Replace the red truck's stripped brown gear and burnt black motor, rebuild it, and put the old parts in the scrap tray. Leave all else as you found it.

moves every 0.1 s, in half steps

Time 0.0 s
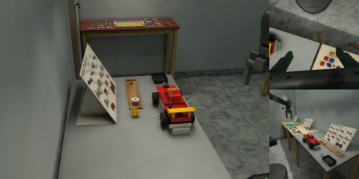C527 R604604457500600500550500414110e682510491

hold
B502498498
B506492494
R499500502 B512483487
B518474480
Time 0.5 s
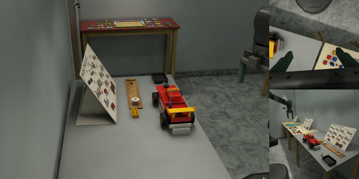C527 R598604462500600500548500412110e678510493

B524467474
B529460469
B533454465
B535449461
B537446459
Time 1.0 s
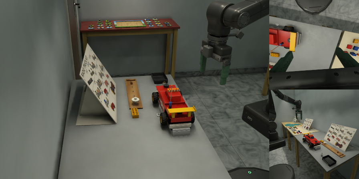C527 R567604489500600500537500407110e652510509

B539444457
B540443456
B539443457
B537446459
B535450461
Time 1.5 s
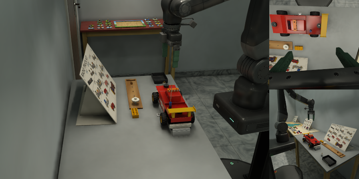C527 R533604528500600500521500402110e621510534

B532454464
B528460469
B523467475
B518475481
B512483487
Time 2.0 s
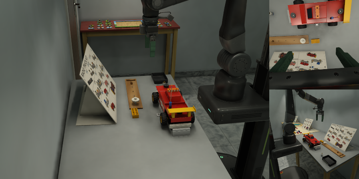C527 R517604553500600500512500401110e603509553

B506492493
hold
hold
hold
hold
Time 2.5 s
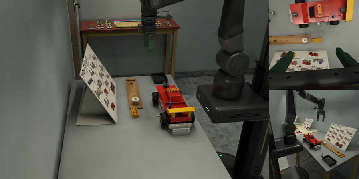C527 R516604556500600500511500401110e601510556

R514520513500512500460
R529542528500526500460
R542564541500538500460
R550576547500546500500
R555582552500550500460
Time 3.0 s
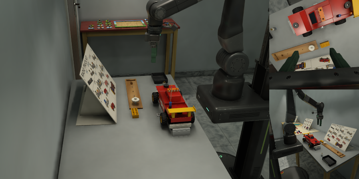C527 R524616563500600500485500401078e602509557

R555582552500550500464
R555582552502550501500
R555582552502552501500
R553582551500552500500
R551580550500548500500
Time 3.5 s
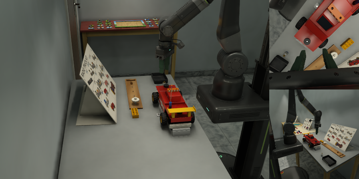C527 R538639577500600499442499419042e596510559

R540572537502536501500
R528558525503524499500
R514534512501512498500
hold
hold
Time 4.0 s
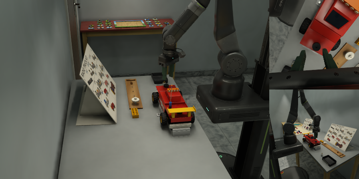C527 R544651583500600500427500432042e585513562

hold
hold
R495518496
R491536491
R492544494
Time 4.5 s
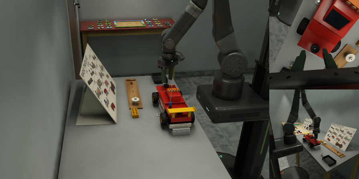C527 R543656582501600500427500432042e580514562

R497542496
R501534498
R501524498501500503480
R500514500
R500506500500500500500
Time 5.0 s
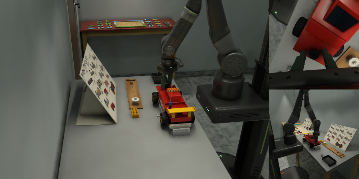C527 R543663582500600500427500432042e570518563

hold
hold
hold
hold
hold
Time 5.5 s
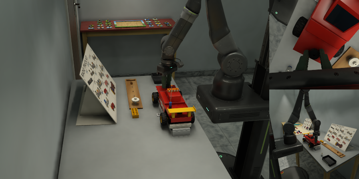C527 R542663582500600500427500432027e570518563

hold
hold
R503498499
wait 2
R503498499
hold
R503498499500496500500
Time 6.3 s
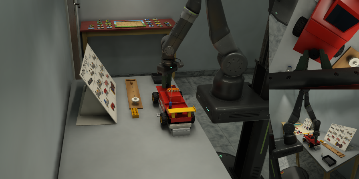C527 R543663582500600500427500432027e570518563

R503498499500474500500
R503498499500444500500
R503498499500416500500
R501498498500398500500
R501498498500392500500
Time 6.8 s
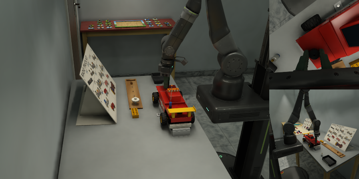C527 R543663582500600500475500403026e570518563

R501498498500390500500
R501498498500388500500
R501498498500388500500
R501498498500388500500
R503498499500388500500
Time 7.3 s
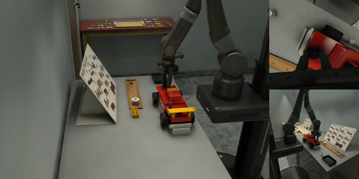C527 R543663582500600500561500421026e570518563

R503498499500388500500
R501498498500388500500
R501498498500390500500
R501498498500390500500
R503498499500388500500
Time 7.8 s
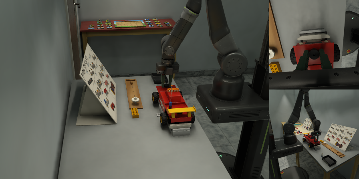C527 R543663582500600500599500511026e570518563

R503498499500388500500
R503498499500388500500
R504498497500396500510
R503498499500430500507
hold
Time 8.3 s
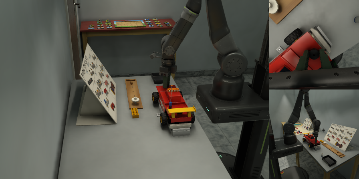C527 R543663582500600500546500589026e570518563

R503498499500518500500
R503498499500554500500
R501500498500584500500
R501500498500602500500
R500500500500610500500
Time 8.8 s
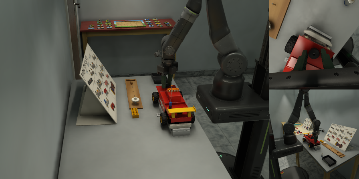C527 R543663582500600500583500556033e570518563

R500498500500612500500
R500498500500614500500
R501498498500614500500
R503500499500612500500
R503500499500612500500
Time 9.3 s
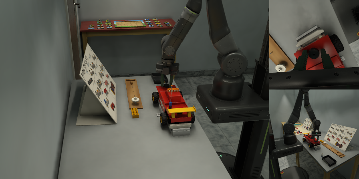C527 R543663582500600500590500457033e570518563

R502500501500612500500
R500500500500612500500
R500500500500614500500
R501498498500614500500
R501498498500612500500
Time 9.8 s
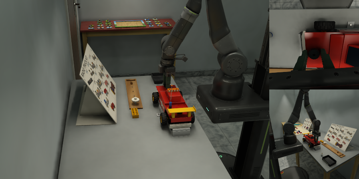C527 R543663582500600500519500402033e570518563

R502500501500612500500
R502500501500612500500
R500500500500612500500
R501498498500614500500
R501498498500614500500
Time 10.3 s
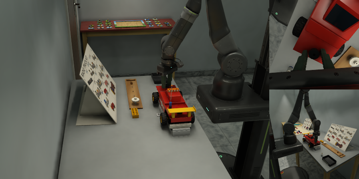C527 R543663582500600500425500433033e570518563

R501500498499612502500
R500500500499612502500
R502500501500612500500
R502498501500612500500
R501498498500614500500
